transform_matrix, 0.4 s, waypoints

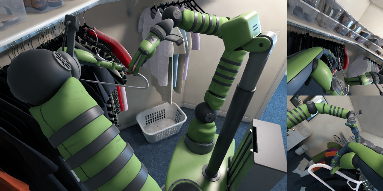R 355 -12 1557, 44 32 -84, 3 93 37, 1, tips 14 33 146, 23 48 144, 6 51 144. L 361 165 1701, -17 -83 -53, -98 19 2, 118, tips 15 27 141, 23 -110 144, 6 -110 144. Camera 77 513 1948, 32 -68 -66, -92 -38 -5
right matrix: -0.895 0.033 0.444 0.355 0.191 0.929 0.317 -0.012 -0.402 0.369 -0.838 1.557; gripper: 0.001; thumb: 0.014 0.033 0.146; index: 0.023 0.048 0.144; middle: 0.006 0.051 0.144
left matrix: -0.085 -0.982 -0.168 0.361 -0.523 0.188 -0.831 0.165 0.848 0.018 -0.530 1.701; gripper: 0.118; thumb: 0.015 0.027 0.141; index: 0.023 -0.110 0.144; middle: 0.006 -0.110 0.144

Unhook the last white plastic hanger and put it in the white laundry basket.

right matrix: -0.932 0.125 0.341 0.190 0.242 0.914 0.326 -0.036 -0.271 0.387 -0.882 1.584; gripper: 0.000; thumb: 0.016 0.056 0.143; index: 0.020 0.035 0.138; middle: 0.006 0.042 0.140
left matrix: -0.085 -0.982 -0.167 0.360 -0.524 0.187 -0.831 0.165 0.847 0.017 -0.531 1.701
